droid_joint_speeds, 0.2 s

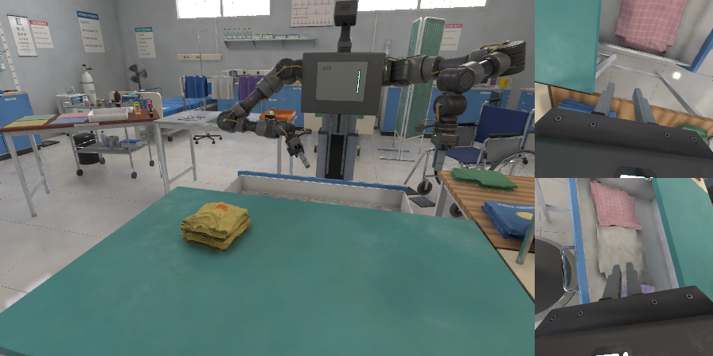R joints 22 52 -90 143 20 -53 -26, 300 -110 831, 48 59 -65, 80 1 60, 10. L joints 107 54 -117 117 -72 -1 61, 463 370 926, 7 0 -100, -100 0 -7, 33. Torso joints 732. Base. Camera 1576 63 1277, -89 -25 -37, -27 96 0

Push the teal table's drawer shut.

[-1.11, -0.14, 0.22, -0.16, 0.83, 0.90, -1.52, 0.94, -0.01, 0.00, 0.00, 0.00, 0.01, -0.02, 0.00, 0.70, 0.007, 0.000, 0.000, 0.00]
